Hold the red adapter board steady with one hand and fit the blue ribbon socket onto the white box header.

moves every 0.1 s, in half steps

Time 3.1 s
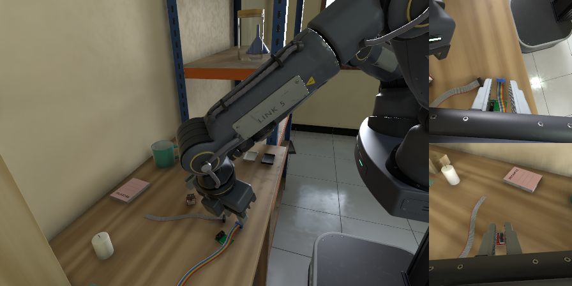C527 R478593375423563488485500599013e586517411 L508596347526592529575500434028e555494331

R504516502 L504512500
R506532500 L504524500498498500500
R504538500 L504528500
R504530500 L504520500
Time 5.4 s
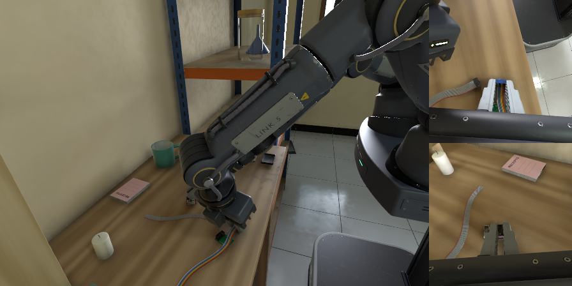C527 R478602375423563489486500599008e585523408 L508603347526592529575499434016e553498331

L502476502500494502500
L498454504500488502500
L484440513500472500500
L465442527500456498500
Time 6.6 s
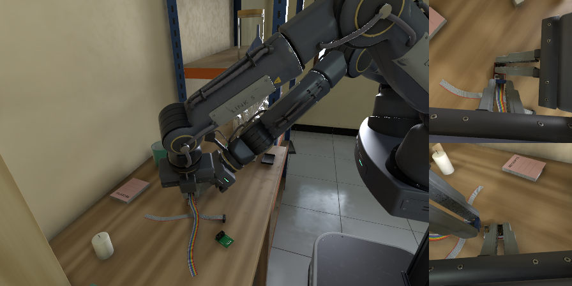C527 R479602375423563489486500599008e585523408 L481595367496592538599499513016e550498343

L500524510
hold
hold
hold
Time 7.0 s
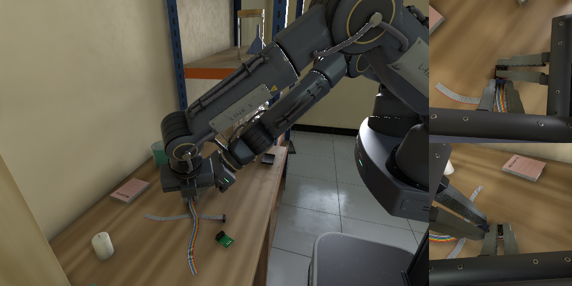C527 R479602375423563489486500599008e585523408 L480599368495592538599500514016e548500343

L504502502506500502500
L504504502510500502500
L504504500
L504504500
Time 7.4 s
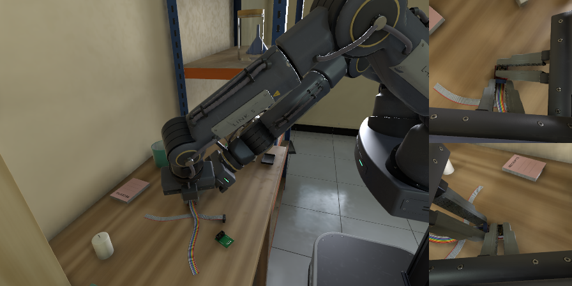C527 R479602375423563489486500599008e585523408 L481599368494590542599500514016e548500341

L502504502
L502504500
L502508500
L502510500500500500500
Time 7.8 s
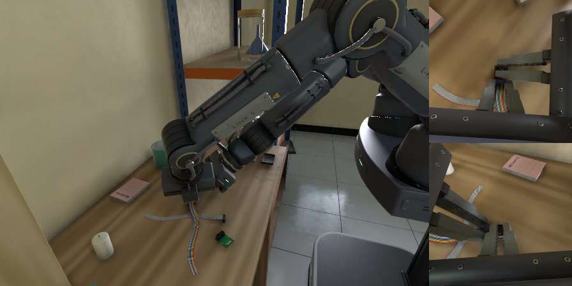C527 R479602375423563489486500599008e585523408 L481600368494590543599500514016e548501341

L502514500
L502518500
L502520500
L502522500
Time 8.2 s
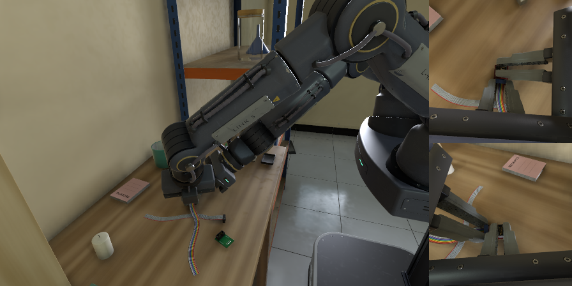C527 R479602375423563489486500599008e585524408 L481601368494590543599500514016e547502341

hold
hold
L504520500
L504524500
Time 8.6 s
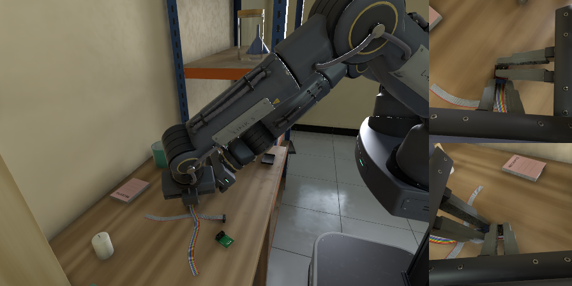C527 R479602375423563489486500599008e585524408 L481602368494590544599500514016e547502340

L506526500
L506528500
R502500502500498500500
hold
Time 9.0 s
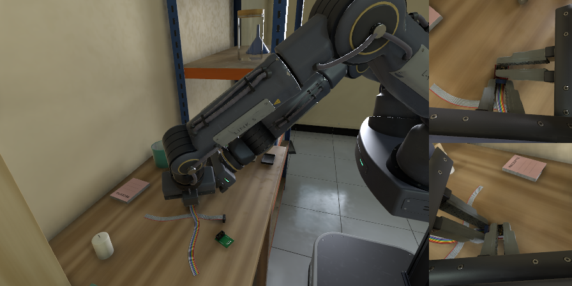C527 R479602375423563489485500599008e585524408 L481602368493589544599501514016e547503340

hold
L504514500
L504502502496500498510
L504498502496500500506
hold
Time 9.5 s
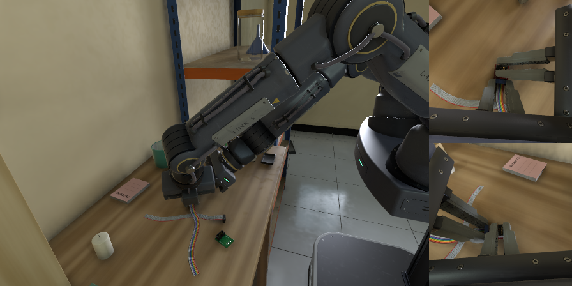C527 R479602375423563488485500599008e585523408 L481602368494590543599500514020e548502341

L504498502498500500500
L502498500
hold
R502500502500502500510 L502494500
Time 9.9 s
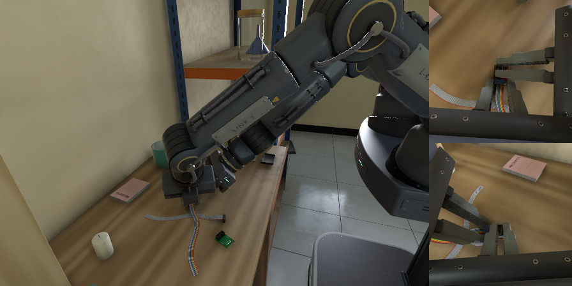C527 R479602375423563488485500599008e585523408 L481602368494590543599500514022e548502341

R502500502500502500505 L502472498
L502446494
L504420486
L505406478
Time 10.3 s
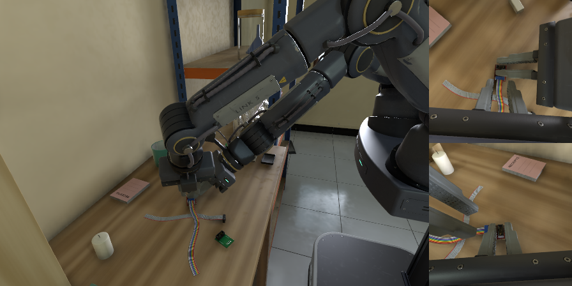C527 R478602375423563489486500599013e585523408 L481590366494590543599500514022e551497341

L505410478
L507428482
L504460490
R502496502 L502484496
